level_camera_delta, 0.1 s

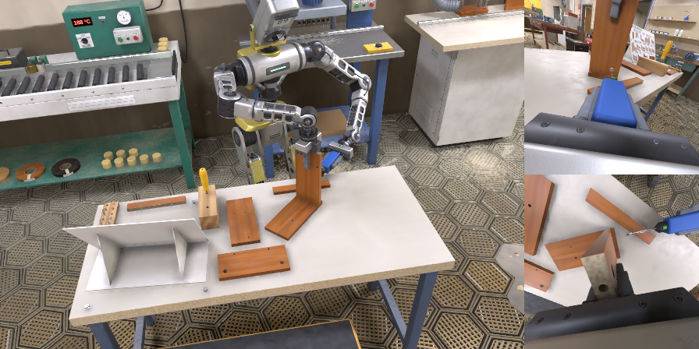R 113 996 1325, 1 100 0, 61 0 79, 18. L 215 1137 1506, -60 10 -79, -79 1 61, 42. Base. Camera 1194, -4 62 79, 100 7 0

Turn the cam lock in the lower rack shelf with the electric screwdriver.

R500491501500500500526 L526484513502500501490 B500500500
